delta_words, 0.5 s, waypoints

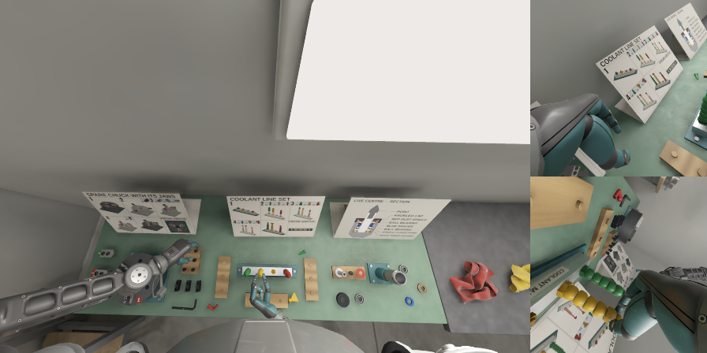R -21 848 -124, 0 10 99, -100 0 0, 4, tips 16 34 124, 16 60 125, 7 45 63, -10 43 56. L -293 792 -30, 18 98 -11, -47 -1 -88, 18, tips 15 -23 124, 15 -70 126, 6 -43 74, -10 -41 66. Base. Head 0 69. Camera 1817, 0 93 36, 100 0 0

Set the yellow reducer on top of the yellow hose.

R right 1 down 2 tipnear 5 open 12t500491500i500509500m500501503r500498505 L up 1 open 1t500500500i500500500m500500500r500500500 B500500500 E499500
